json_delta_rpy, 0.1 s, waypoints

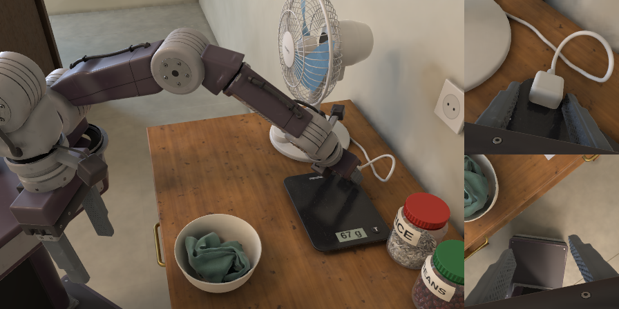R 360 -27 213, 13 5 -99, 35 -94 0, 71. L 565 513 41, 17 62 -77, 96 -27 0, 57. Camera 729 -243 711, -40 65 -65, 85 53 0

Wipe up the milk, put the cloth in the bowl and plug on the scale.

{"right": {"position": {"x": -0.1, "y": 0.0, "z": 0.0}, "rotation": {"roll": -0.2, "pitch": -0.1, "yaw": -0.2}}, "left": {"position": {"x": -3.1, "y": -16.7, "z": 14.6}, "rotation": {"roll": 7.8, "pitch": 4.1, "yaw": -1.6}}}
